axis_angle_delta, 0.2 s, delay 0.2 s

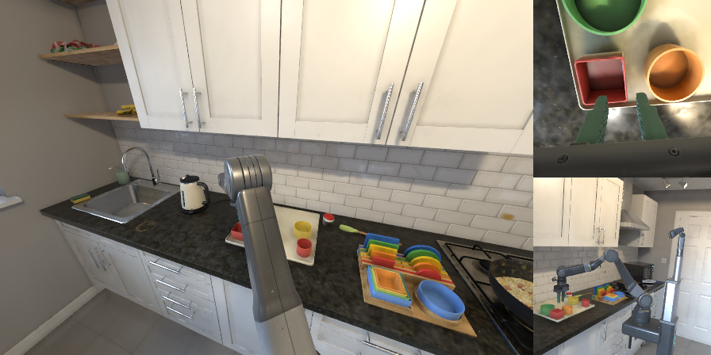R 590 331 148, 1 0 -100, -6 -100 0, 30. Base. Camera -79 27 691, 88 25 -40, 27 -96 0

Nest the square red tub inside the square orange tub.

position: 0.5 2.9 -0.6; rotation: 0.98 -0.19 0.07 0.4
base: 0.0 0.0 0.0
